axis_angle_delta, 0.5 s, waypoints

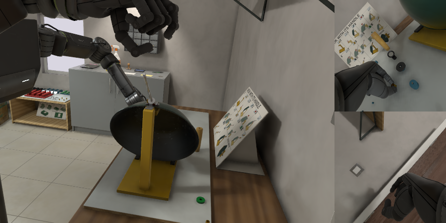R 601 -281 508, 64 0 -77, 77 0 64, 10, tips 14 23 90, 14 56 92, 5 36 62, -9 34 55, -18 33 50. L 482 423 25, 6 0 -100, -100 -2 -6, 0, tips 12 -31 105, 13 -50 105, 6 -37 56, -8 -34 51, -17 -33 46. Base. Camera 661 -631 538, -12 94 -33, 99 15 8

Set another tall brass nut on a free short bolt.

right position: 0.0 0.0 0.0; thumb: 0.0 0.0 0.0; index: 0.0 0.0 0.0; middle: 0.0 0.0 -0.1; ring: 0.0 0.0 0.0; little: 0.0 0.0 -0.1
left position: 0.7 -2.1 5.9; rotation: -0.02 -0.01 -1.00 0.8; thumb: 0.1 -0.7 -0.2; index: 0.1 0.6 -0.2; middle: 0.0 0.0 -0.1; ring: -0.1 -0.1 -0.1; little: 0.0 0.0 0.0
base: 0.0 0.0 0.0
